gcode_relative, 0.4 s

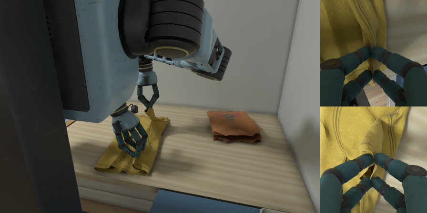R 483 -38 126, 3 -7 -100, 35 -93 8, 0, tips 18 -7 132, 19 8 132, -19 4 131, -19 -7 133. L 248 -78 57, 0 -39 -92, -9 -92 39, 0, tips 20 4 130, 19 -8 133, -19 -8 132, -19 5 132. Base. Camera -339 -333 465, 89 27 -38, 28 -96 -2

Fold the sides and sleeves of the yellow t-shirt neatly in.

T1 G91 G1 X-3.3 Y19.2 Z-16.9 A-2.0 B-0.8 C3.7 S0.0
T2 G91 G1 X-4.7 Y7.6 Z-0.3 A0.0 B1.4 C2.8 S0.0
